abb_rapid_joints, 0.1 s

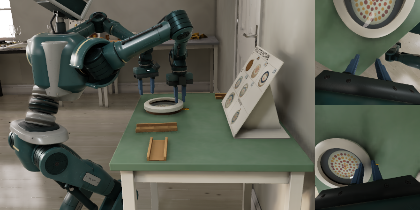R joints -56 140 42 106 -70 62 -13, 449 -231 38, 0 -1 -100, 89 -46 0, 22. L joints 113 1 -116 92 -65 67 153, 405 -51 53, 0 1 -100, -96 29 0, 46. Torso joints 245. Base. Camera -580 -1272 468, 62 72 -29, 75 -66 -4
T_ROB_R: MoveAbsJ [-56.1,139.8,41.7,105.7,-69.6,61.7,-13.2], vmax, fine, tool0;
T_ROB_R: g_MoveTo 21.9;
T_ROB_L: MoveAbsJ [113.4,1.2,-115.9,91.8,-65.1,66.6,153.1], vmax, fine, tool0;
T_ROB_L: g_MoveTo 46.3;
Set_torso [244.9];
Set_base [0.0,0.0,0.0];

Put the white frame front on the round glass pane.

T_ROB_R: MoveAbsJ [-56.6,139.9,41.4,105.6,-70.0,61.0,-13.1], vmax, fine, tool0;
T_ROB_R: g_MoveTo 0.0;
Set_base [0.0,-0.1,0.0];
